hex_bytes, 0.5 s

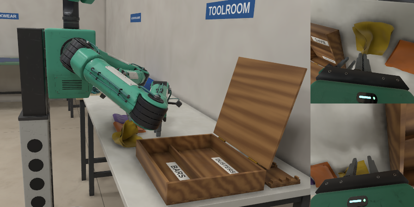R 27 463 1308, -1 100 8, 22 8 -97, 33. L -101 414 1349, 36 90 -24, -21 32 92, 2. Base. Camera 1378, 1 24 97, 100 -4 0

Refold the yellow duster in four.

7BB80083F7FA7EF75CB37800800800800800800FFF800800800
